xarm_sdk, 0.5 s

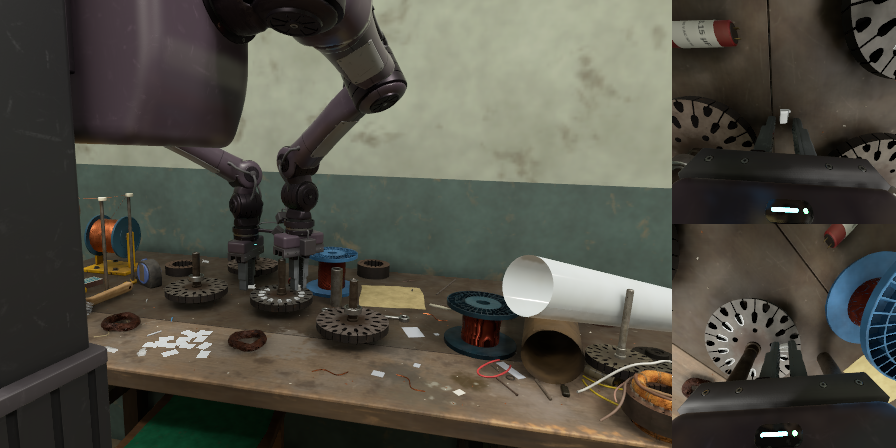R 510 -17 813, 0 0 -100, 88 -48 0, 12. L 564 158 772, 0 -1 -100, -100 -9 0, 24. Base. Camera -345 -435 1123, 92 35 -17, 36 -93 3
right.set_servo_cartesian([510.1, -17.5, 813.1, -180.0, 0.0, 61.1])
right.set_gripper_position(90)
left.set_servo_cartesian([563.7, 158.0, 772.1, 180.0, -0.3, -85.0])
left.set_gripper_position(187)
base.move(0.0, 0.0, 0.0)

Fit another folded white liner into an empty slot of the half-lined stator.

right.set_servo_cartesian([509.4, -16.6, 808.2, -179.9, 0.0, 61.1])
right.set_gripper_position(206)
left.set_servo_cartesian([563.4, 157.7, 770.9, 179.9, -0.4, -84.5])
left.set_gripper_position(86)
base.move(0.0, 0.1, 0.0)
